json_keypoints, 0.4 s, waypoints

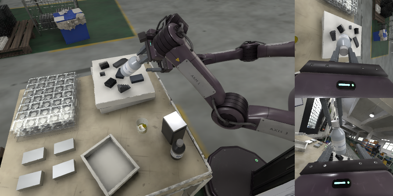R 756 19 213, 68 69 23, 53 -69 49, 80. L 746 95 282, 65 -5 -76, 55 -67 50, 27. Camera 461 596 683, 30 -58 -75, -89 -45 -1
{"right": {"points": [673.8, -64.0, 185.6, 728.9, 53.8, 188.4, 782.6, -15.3, 237.8]}, "left": {"points": [668.9, 100.7, 373.5, 759.4, 79.5, 294.0, 733.4, 111.1, 270.1]}}

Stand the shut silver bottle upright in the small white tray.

{"right": {"points": [615.7, -103.7, 238.3, 678.1, 5.5, 205.1, 740.7, -67.9, 233.0]}, "left": {"points": [688.9, 228.8, 397.8, 747.2, 220.6, 292.7, 730.9, 229.4, 284.9]}}
